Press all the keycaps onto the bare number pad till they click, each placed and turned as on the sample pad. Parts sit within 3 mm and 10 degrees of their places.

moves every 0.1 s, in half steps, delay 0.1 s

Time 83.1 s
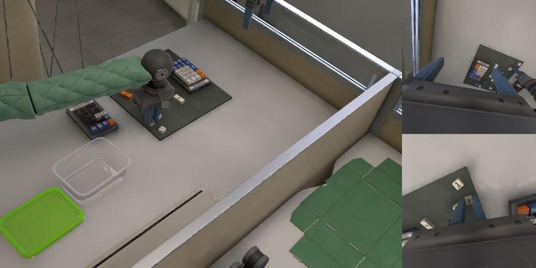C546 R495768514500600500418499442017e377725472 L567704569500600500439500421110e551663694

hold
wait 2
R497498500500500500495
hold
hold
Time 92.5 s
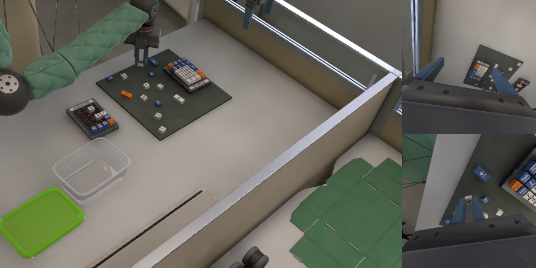C546 R480761573500600500600500491015e399718478 L567704569500600500439500421110e551663693

R443496372500542500500
R443500372499544501500
R444500374499544501500
R444498374500542500500
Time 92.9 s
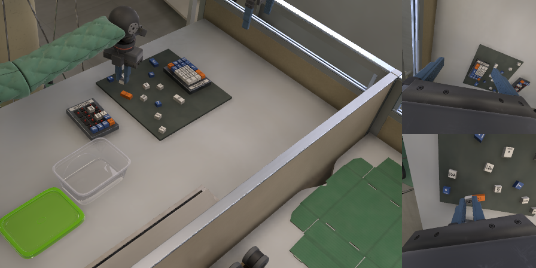C546 R467760542500600500590500456015e365712463 L567704569500600500439500421110e551663694

R442498371500544500500
R443498375500542500500
R456500399499534499500
R468504427499524501500
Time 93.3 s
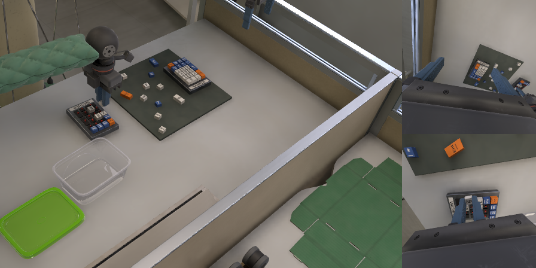C546 R455760515500600501572500430015e340705458 L567704569500600500439500421110e551663694

R483504463499512501500
R494500489
hold
hold
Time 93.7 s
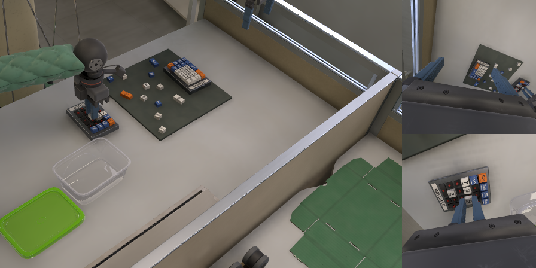C546 R452761507500600500566500425015e336704457 L567704568500600500439500421110e551663694

R499506501
R499514501
R499518501
R501518501
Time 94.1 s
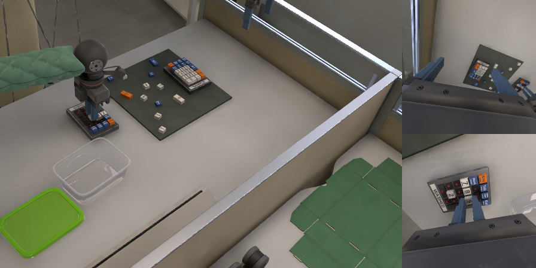C546 R452762507500600500566500425015e336705458 L567704568500600500439500421110e551663693

R500518503
R499518501
R499510501
R499498501
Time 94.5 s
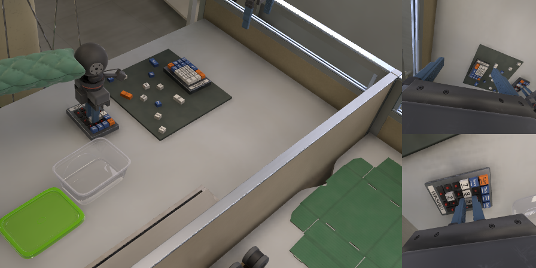C546 R452764507500600500566500425016e336706458 L566703569500600500439500421110e551663693

R499494501
hold
hold
hold
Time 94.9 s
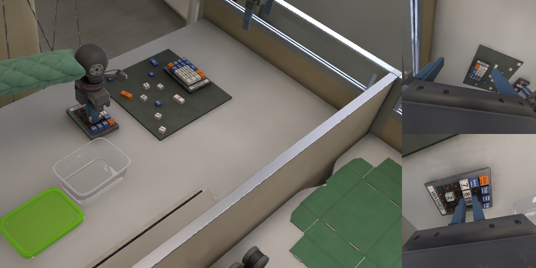C546 R452765507499600500566500425016e336706458 L567704568500600500439500421110e551663694

R499494501500502500510
R499494501500502500506
hold
hold
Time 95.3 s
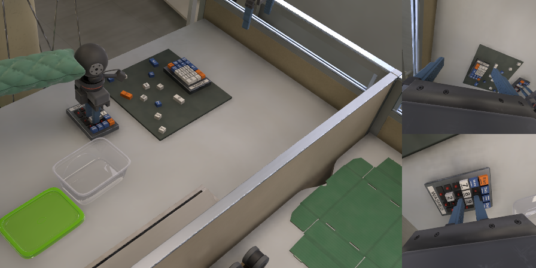C546 R452764507500600500565500424022e336705458 L567704569500600500439500421110e551663694

R499496501
R501486501
R507476504500500500503
R536480524500502500500
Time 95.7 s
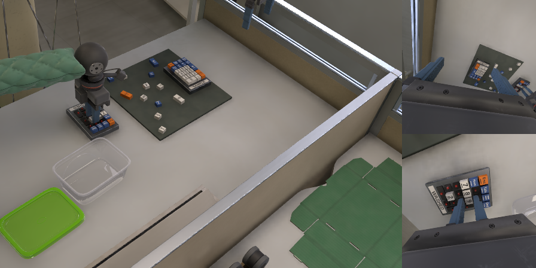C546 R452763507500600500565500424022e336705458 L567704569500600500439500421110e551663693

R569490544500506500500
R591496558500508500500
R597498558500508500500
R598498559499508499500
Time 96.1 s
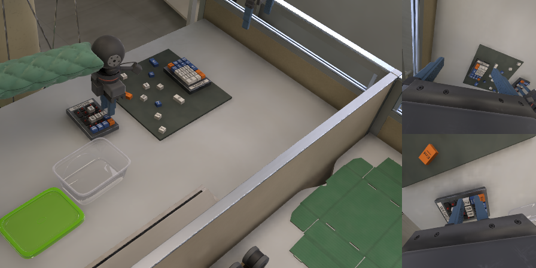C546 R468761517499600500562501422025e358711461 L567704568500600500439500421110e551663693

R597498561499508499500
R596504559499508499500
R594510558501508499500
R577514547501508499500
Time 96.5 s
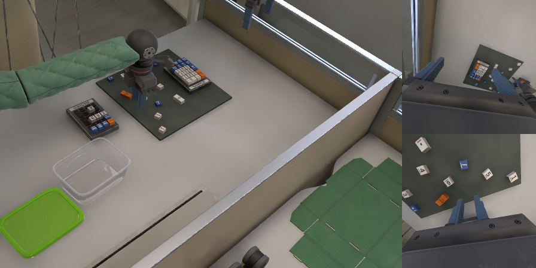C546 R489762529499600500557500418025e382717470 L567704569500600500439500421110e551663694

R554514533
R526506517499502499500
R506500506
hold
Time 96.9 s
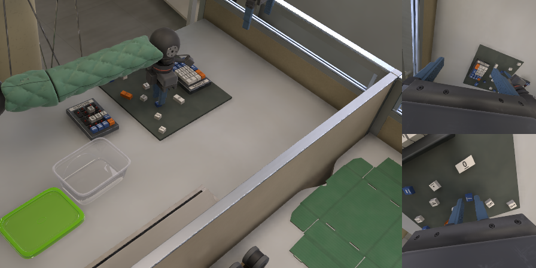C546 R499765535499600500554500416025e390718474 L567704569500600500439500421110e551663693

hold
hold
hold
hold
